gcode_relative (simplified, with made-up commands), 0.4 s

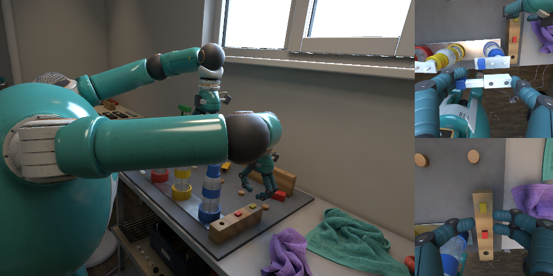R 550 -166 111, 0 0 -100, 26 -97 0, 25, tips 0 -21 130, 12 20 131, -12 20 131. L 401 -80 280, 1 1 -100, 15 -99 0, 76, tips 0 50 145, 12 -35 146, -12 -51 146. Base. Camera 85 -706 510, 44 85 -31, 90 -43 8

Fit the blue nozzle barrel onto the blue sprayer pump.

T1 G91 G1 X0.0 Y0.0 Z0.0 A0.0 B0.0 C0.0 S24.7
T2 G91 G1 X6.6 Y-0.6 Z-1.9 A0.0 B0.0 C0.0 S60.4
T2 M100 (thumb) 0.0 -1.9 0.0
T2 M100 (middle) 0.0 1.0 0.0
